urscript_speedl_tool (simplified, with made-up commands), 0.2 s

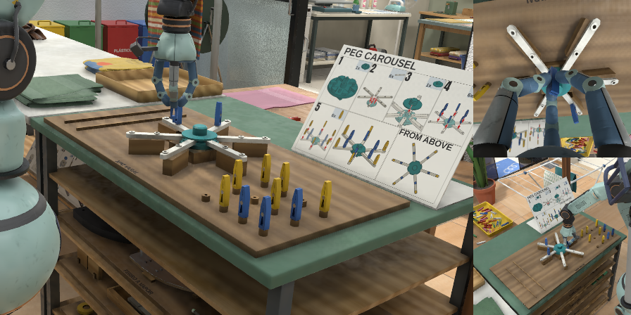R -111 313 1260, 2 100 0, -4 0 100, 10, tips 0 -10 145, 13 7 146, -13 7 146. Base. Camera 1302, 3 32 95, 100 -8 0

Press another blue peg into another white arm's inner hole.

speedl(in_tool([0.141, 0.116, 0.039, 0.01, 0.00, -0.27]), a=5)
rq_move(255)
set_thumb([0.000, 0.000, 0.000])
set_index([0.000, 0.000, 0.000])
set_middle([0.000, 0.000, 0.000])
set_base([0.000, 0.000, 0.00])
